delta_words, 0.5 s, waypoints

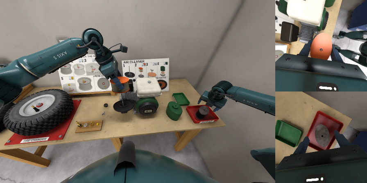R 465 485 393, 25 94 23, 71 -1 -70, 85. L -82 271 366, 36 93 5, 12 0 -99, 58. Base. Head -5 42. Camera 591, 0 67 74, 100 0 0

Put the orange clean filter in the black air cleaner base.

R right 0 L left 1 down 82 away 1 tipaway 1 tipleft 1 close 7 B500500500
